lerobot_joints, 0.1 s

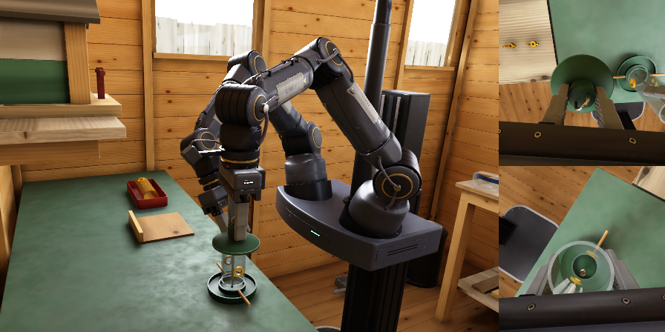R joints -27 55 -1 79 15 60 76, 448 109 155, -29 41 -87, 82 58 0, 57. L joints -40 52 -77 78 32 77 141, 529 262 249, -1 0 -100, -17 -99 0, 32. Torso joints 538. Base. Camera 816 827 550, -46 -85 -28, -88 46 5
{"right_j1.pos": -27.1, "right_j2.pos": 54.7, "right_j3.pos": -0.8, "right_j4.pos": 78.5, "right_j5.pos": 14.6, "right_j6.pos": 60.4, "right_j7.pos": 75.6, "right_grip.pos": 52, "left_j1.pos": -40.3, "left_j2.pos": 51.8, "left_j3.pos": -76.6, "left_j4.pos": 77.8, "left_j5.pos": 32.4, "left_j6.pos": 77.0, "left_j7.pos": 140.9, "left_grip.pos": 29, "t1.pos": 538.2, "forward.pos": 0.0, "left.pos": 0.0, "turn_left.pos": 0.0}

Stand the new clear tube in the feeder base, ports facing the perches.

{"right_j1.pos": -27.0, "right_j2.pos": 55.0, "right_j3.pos": -0.8, "right_j4.pos": 78.6, "right_j5.pos": 14.6, "right_j6.pos": 60.0, "right_j7.pos": 75.5, "right_grip.pos": 48, "left_j1.pos": -40.4, "left_j2.pos": 51.8, "left_j3.pos": -76.6, "left_j4.pos": 77.8, "left_j5.pos": 32.3, "left_j6.pos": 77.1, "left_j7.pos": 140.9, "left_grip.pos": 0, "t1.pos": 538.3, "forward.pos": 0.1, "left.pos": 0.1, "turn_left.pos": 0.0}
